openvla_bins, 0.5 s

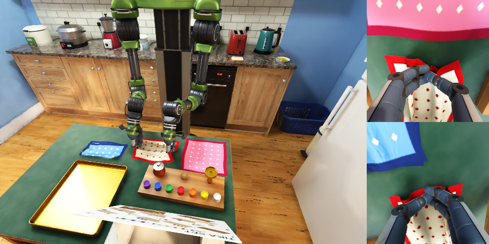R -250 127 983, 1 75 66, 24 -64 73, 0, tips 0 2 142, 12 2 146, -12 1 145. L -67 151 954, 1 75 66, -22 64 -73, 0, tips 0 1 140, 12 -6 144, -12 -3 143. Base. Camera 1534, 0 -78 -63

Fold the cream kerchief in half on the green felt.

128 125 125 128 128 128 13 128 103 141 128 149 137 128 150 137 128 124 124 128 128 128 33 128 151 139 128 107 137 128 109 136 128 128 128
